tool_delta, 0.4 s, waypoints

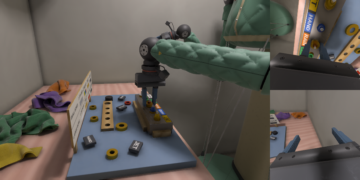R 115 23 1061, -91 37 18, 5 -34 94, 110. L 60 240 574, 0 100 0, -97 0 -25, 29. Camera 322, 0 31 95, 100 -1 0

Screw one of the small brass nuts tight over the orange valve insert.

R500500500 L501501499500500592493
